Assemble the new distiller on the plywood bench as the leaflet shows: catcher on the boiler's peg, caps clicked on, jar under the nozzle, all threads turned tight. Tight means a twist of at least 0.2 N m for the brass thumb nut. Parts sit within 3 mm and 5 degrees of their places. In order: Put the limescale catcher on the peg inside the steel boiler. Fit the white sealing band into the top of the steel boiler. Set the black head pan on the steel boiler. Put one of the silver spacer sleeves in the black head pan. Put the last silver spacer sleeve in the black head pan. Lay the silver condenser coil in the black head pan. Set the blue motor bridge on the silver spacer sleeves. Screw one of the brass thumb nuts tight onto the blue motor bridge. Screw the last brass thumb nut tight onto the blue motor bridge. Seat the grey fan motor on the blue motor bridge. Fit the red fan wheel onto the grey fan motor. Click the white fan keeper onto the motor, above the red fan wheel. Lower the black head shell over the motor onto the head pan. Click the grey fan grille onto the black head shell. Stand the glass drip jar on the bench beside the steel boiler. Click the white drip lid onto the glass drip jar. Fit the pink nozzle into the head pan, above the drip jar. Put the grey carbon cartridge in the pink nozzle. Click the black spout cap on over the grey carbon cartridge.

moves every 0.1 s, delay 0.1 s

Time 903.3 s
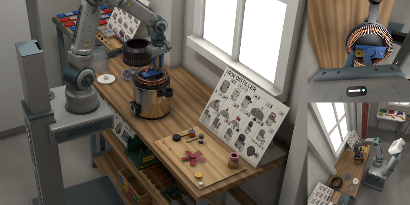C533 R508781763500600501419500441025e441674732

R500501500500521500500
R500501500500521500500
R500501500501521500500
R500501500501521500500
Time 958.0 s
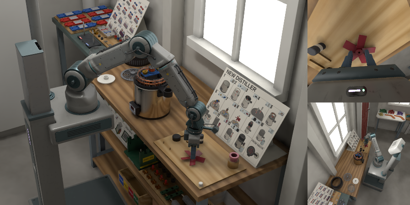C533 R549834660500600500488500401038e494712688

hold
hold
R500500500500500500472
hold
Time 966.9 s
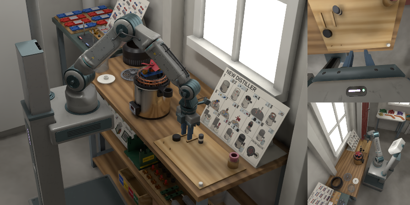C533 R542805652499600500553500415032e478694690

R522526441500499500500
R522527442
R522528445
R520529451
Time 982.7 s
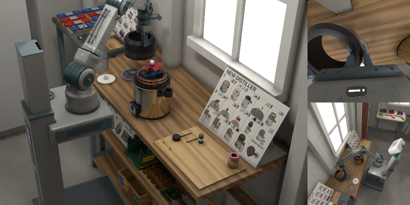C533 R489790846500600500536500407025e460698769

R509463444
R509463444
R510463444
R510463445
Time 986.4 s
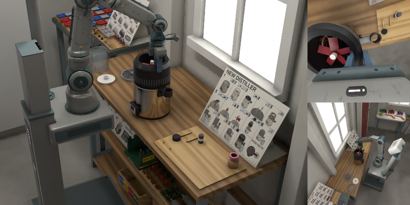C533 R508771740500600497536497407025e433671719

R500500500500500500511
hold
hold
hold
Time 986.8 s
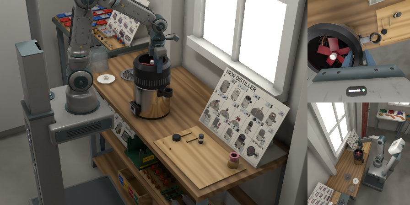C533 R508771740500600497536497407036e433671719

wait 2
R500487500500500500508
R500472501
R498461506
R495461514
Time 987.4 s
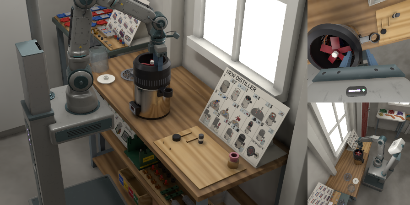C533 R509766740500600497536497407044e431671718

R490475530
R485491545501499500500
R482504557
R481508562
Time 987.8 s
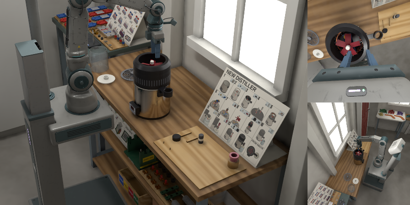C533 R503755754501600498537498407044e427670719

R480508564
R479506564
R479511562501499500500
R480520560
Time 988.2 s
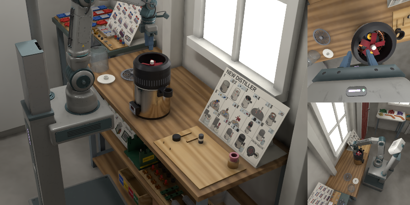C533 R494758780500600498537498407044e433672725

R482531556
R484540551501499500500
R485546547
R486548545
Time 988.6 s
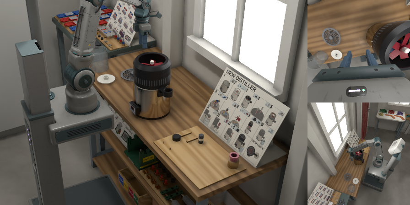C533 R486772802500600498538498408044e444676738

R486550544
R487551543
R487550543502499500500e524526541
R486550544e520529542
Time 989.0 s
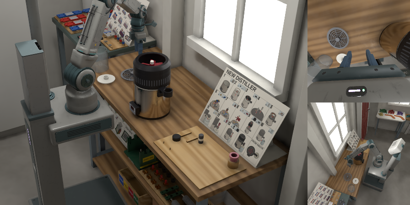C533 R481789818500600498538498408044e452683750

R486549544
R486549544
R488548542
R490547536
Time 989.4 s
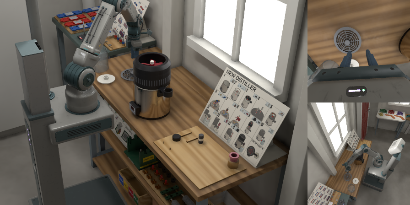C533 R474810836499600499539499408044e458696768

R494540523501499499500
R498530510
R500516502
R501506500
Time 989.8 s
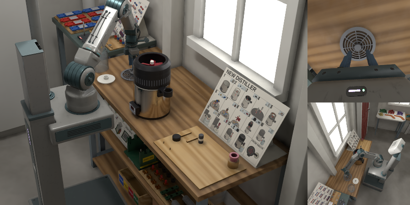C533 R470827846500600500539500408044e459709782

hold
hold
hold
hold
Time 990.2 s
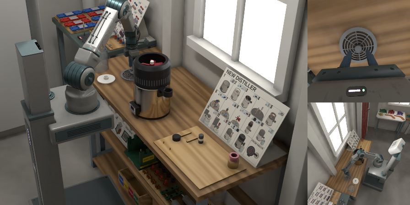C533 R470828846500600500539500408044e459709782

R501510501
R502520502
R502525502
R501520501
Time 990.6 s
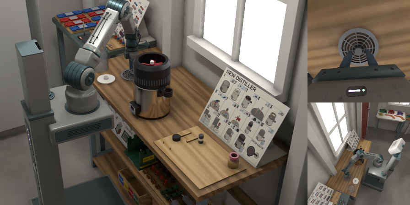C533 R471833846500600500539500408044e459712783

R500511500
hold
hold
hold
R500500500500500500470
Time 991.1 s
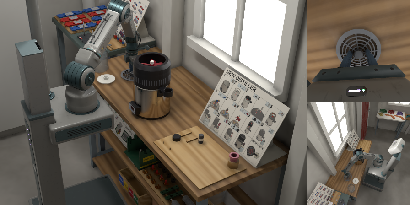C533 R471837847500600500539500408044e460715786

hold
hold
hold
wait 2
R500487498
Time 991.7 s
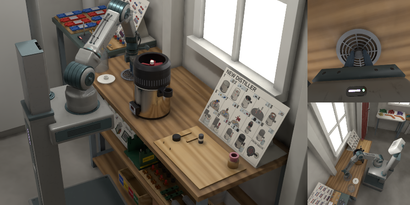C533 R471837847500600500539500408026e460715786

R501472496
R504456487
R507448477
R510444469500499501500e499460458
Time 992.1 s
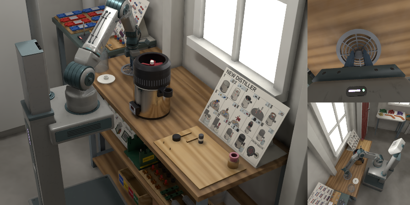C533 R472825843500600500539500408026e459708781

R511444464e498462455
R512445462499499500500e494464455
R512445463499499500500
R512445463
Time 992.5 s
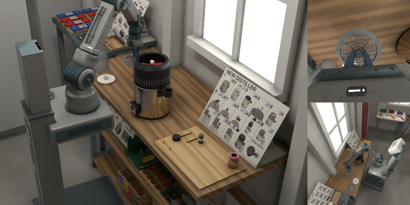C533 R478799828500600501541500409026e456689758

R512446463499499501500
R512445463
R511445463499499500500
R512446462500499500500
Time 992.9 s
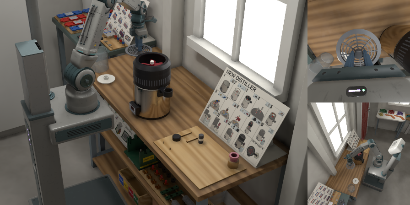C533 R483776813500600500542500409026e448678742

R513448460
R515455455499499501500
R517464449499498501500
R519475443
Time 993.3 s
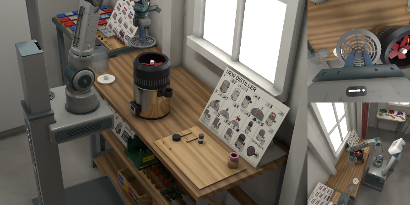C533 R489758795500600500544500410026e437672729

R520483438500498500500
R520487437
R519489440499498500500
R516495449
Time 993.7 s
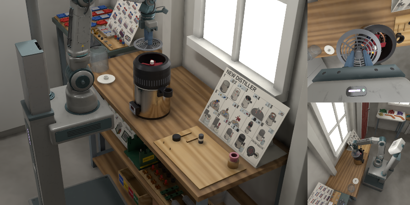C533 R497752773500600501546501411026e429671722

R513503460499499500500
R508513476
R503519489500499500500
R501515498
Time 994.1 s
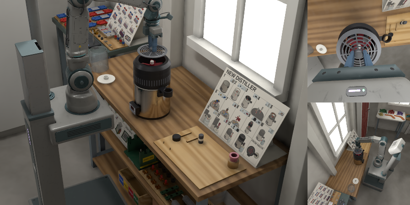C533 R502755759500600500547500412026e427670719

hold
hold
R500499500
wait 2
R500501500
R499503499
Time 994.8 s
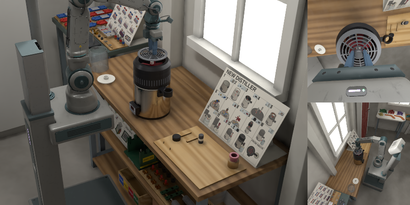C533 R502757758500600500548500412026e428670719

R499505499
R498506499500501500500
R499506500
R499506500
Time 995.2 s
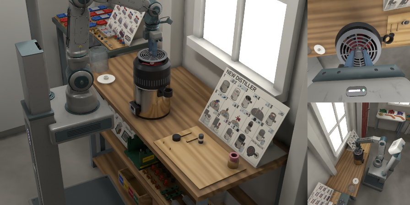C533 R501759758500600500547500412026e428670719

R500506500
R500506500
R500506500
R500506500
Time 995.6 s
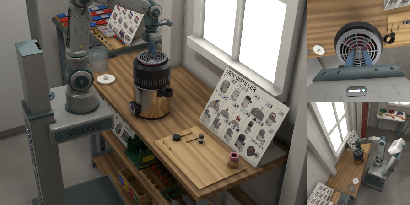C533 R501762758500600500547500412026e428670720

R500506500
R500505500
R500505500
R500506500
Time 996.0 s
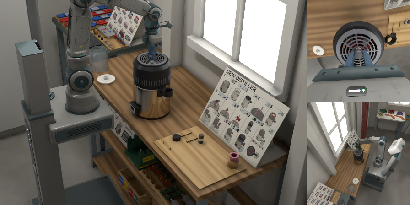C533 R501764758500600500547500412026e429671720

R500509500
R500510500
hold
R500508499
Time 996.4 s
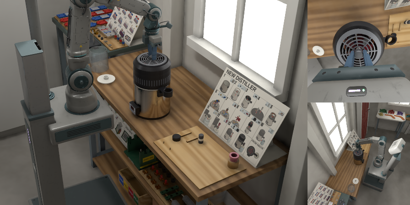C533 R501764758500600501547501412026e430671720

R500506499
R500503499
R500501499
R500498500
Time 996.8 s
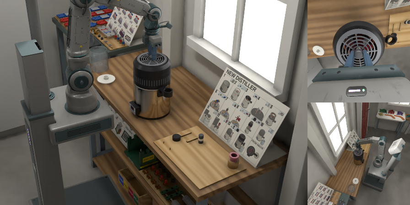C533 R501764758500600501547501412026e429671720

R500496500
R500494500
hold
hold
